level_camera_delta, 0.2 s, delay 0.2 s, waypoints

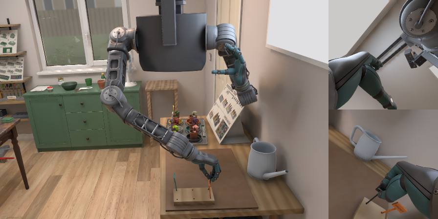R 171 676 959, 20 98 0, 98 -20 2, 1, tips 15 37 124, 20 53 125, 4 54 125, -13 48 121. L 224 206 1091, -88 -42 -22, -44 89 7, 96, tips 15 12 123, 21 -106 124, 4 -106 125, -13 -107 122. Base. Camera 1688, -2 36 93, 100 4 0

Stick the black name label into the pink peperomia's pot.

R500460510500500500499t501507497i500496499m500498499r500501500 L499501500500499500500 B500500500
